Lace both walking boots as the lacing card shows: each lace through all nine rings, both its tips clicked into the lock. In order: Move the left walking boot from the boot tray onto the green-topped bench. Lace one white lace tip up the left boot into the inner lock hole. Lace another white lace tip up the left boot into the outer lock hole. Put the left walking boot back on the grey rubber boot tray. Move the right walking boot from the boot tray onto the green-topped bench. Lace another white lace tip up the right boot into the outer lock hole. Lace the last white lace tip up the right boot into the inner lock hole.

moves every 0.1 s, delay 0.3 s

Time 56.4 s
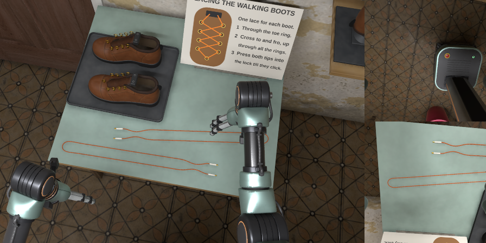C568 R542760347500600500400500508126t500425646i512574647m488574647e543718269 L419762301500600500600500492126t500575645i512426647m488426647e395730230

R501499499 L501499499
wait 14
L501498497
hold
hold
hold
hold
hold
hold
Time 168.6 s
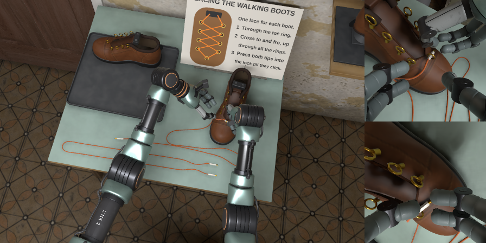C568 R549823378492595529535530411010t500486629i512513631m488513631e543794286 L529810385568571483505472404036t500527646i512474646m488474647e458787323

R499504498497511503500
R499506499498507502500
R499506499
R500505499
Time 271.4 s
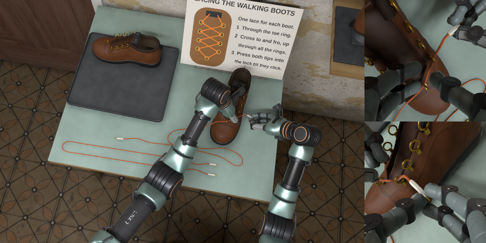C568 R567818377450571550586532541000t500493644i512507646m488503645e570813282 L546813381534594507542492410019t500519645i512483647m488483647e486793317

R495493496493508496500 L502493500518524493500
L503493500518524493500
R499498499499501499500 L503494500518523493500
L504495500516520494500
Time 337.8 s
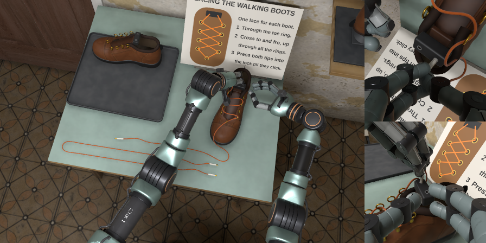C568 R567800398430531564565491575008t500487646i512512647m488512646e578793287 L551799409552574544416553510000t500502643i512497646m488503644e482788322

hold
hold
hold
hold
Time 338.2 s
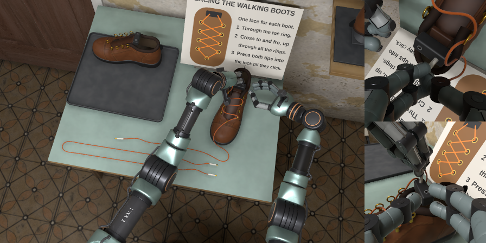C568 R567800398430531564565491575008t500487646i512512647m488512646e578793287 L551799409552574543416553509000t500502644i512498646m488503644e482788322

hold
hold
hold
Lt500481488i500518491m500512493
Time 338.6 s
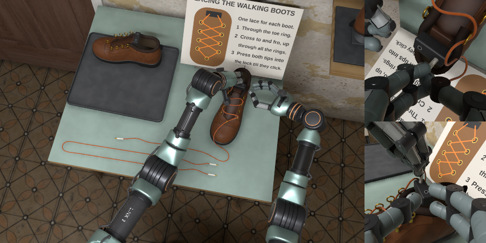C568 R567800398430531564565491575008t500487646i512512647m488512646e578793287 L551799409552574543416553509000t500502644i512498646m488503644e482788322

Lt500485491i500514493m500508495
Lt500488494i500512495m500506497
L499498499t500490495i500510496m500504498
Lt500492496i500509496m500503498
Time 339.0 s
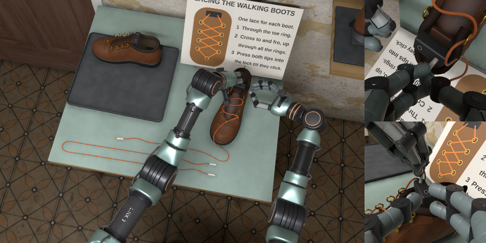C568 R567800398430531564565491575008t500487646i512512647m488512646e578794287 L551799409552574543416553510000t500502644i512498646m488503644e482788322

Lm500503498
Lt500493497i500508497m500502499
Li500507497
Lt500497498i500503498m500498500
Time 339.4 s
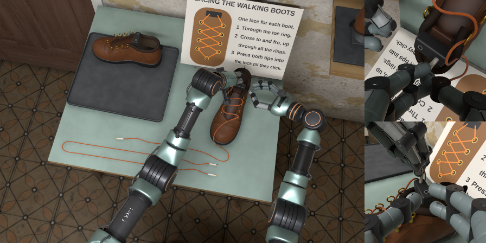C568 R567800398430531564565491575008t500487646i512512647m488512646e578794287 L551799409552574543416553510000t500503644i512498646m488503645e482787322

Lt500504500i500496499m500491501
Lt500509501i500492500m500487502
Lt500510501i500491501m500486502
Lt500511502i500490502m500485503
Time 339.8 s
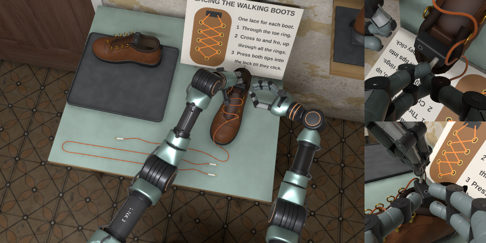C568 R567800398430531564565491575008t500487646i512512647m488512646e578793287 L551799409552574543416553510000t500503644i512498646m488503645e482787322

Lt500512503i500491502m500482504
Lt500512504i500496501m500481505
Lt500513504i500501500m500479506
R499498495 L498497497t500514505m500478507
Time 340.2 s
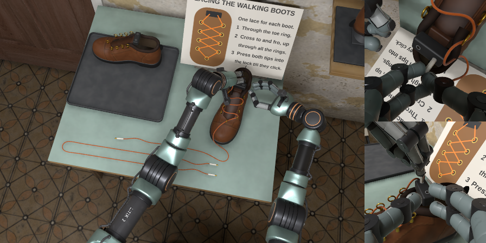C568 R567800398430531564565491575008t500487646i512512647m488512646e578794287 L551799409552574544416553510000t500506643i512489646m488500642e482787322

R501496490 L496496495t500502501m500495502
R503495484 L493495494t500496499m500506499
R505493479 L490493493t500501499i500494500m500502498
R505492475 L486492493t500508499i500488500m500495498
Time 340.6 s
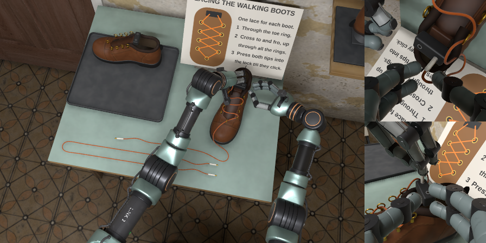C568 R567800398430531564565491575008t500487646i512512647m488512646e578794286 L551798409552574544416553510016t500518646i512488647m488481648e482787322

R506491474 L483492492
R505492475 L482490493500501500500i500493500
R505492476 L484489493t500502500
R505493478 L487486494
